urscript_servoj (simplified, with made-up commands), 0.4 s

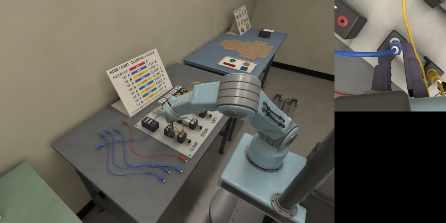R joints -70 45 -60 122 24 22 32, 510 124 108, 39 -35 -85, -64 -77 2, 14. Torso joints 510. Base. Camera 111 682 747, 46 -61 -64, -81 -59 -1
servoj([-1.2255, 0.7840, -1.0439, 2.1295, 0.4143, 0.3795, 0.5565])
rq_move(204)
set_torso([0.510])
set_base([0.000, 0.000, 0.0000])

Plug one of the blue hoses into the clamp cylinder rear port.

servoj([-1.2067, 0.8067, -1.0135, 2.1310, 0.4364, 0.3527, 0.5640])
rq_move(255)
set_base([0.000, 0.000, -0.0002])
